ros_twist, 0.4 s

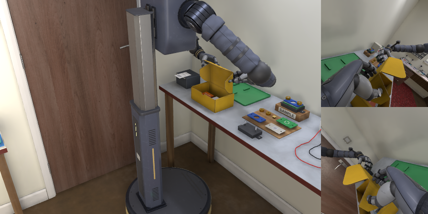R 384 -48 173, -70 62 -36, 66 75 2, 44, tips 14 17 125, 21 76 125, 4 75 126, -13 76 122, -27 77 109. L 361 141 173, -54 -77 -35, -82 58 -1, 43, tips 15 -17 125, 21 -75 125, 4 -75 125, -13 -76 122, -27 -77 109. Base. Camera -637 -1386 911, 35 80 -48, 91 -42 -4

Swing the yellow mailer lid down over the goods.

right_twist: {linear: {x: -0.025, y: 0.016, z: -0.009}, angular: {x: 0.04, y: -0.24, z: 0.00}}
right_gripper: {position: 0.041}
right_thumb: {thumb_x: 0.001, thumb_y: 0.003, thumb_z: -0.001}
right_index: {index_x: 0.000, index_y: 0.000, index_z: 0.000}
right_middle: {middle_x: 0.000, middle_y: 0.000, middle_z: 0.000}
right_ring: {ring_x: 0.000, ring_y: 0.000, ring_z: 0.000}
right_little: {little_x: 0.000, little_y: 0.000, little_z: 0.000}
left_twist: {linear: {x: -0.024, y: -0.021, z: -0.009}, angular: {x: 0.04, y: -0.25, z: 0.00}}
left_gripper: {position: 0.041}
left_thumb: {thumb_x: -0.001, thumb_y: 0.001, thumb_z: -0.002}
left_index: {index_x: 0.000, index_y: 0.000, index_z: 0.000}
left_middle: {middle_x: 0.000, middle_y: 0.000, middle_z: 0.000}
left_ring: {ring_x: 0.000, ring_y: 0.000, ring_z: 0.000}
left_little: {little_x: 0.000, little_y: 0.000, little_z: 0.000}
cmd_vel: {linear: {x: 0.000, y: 0.000}, angular: {z: 0.000}}
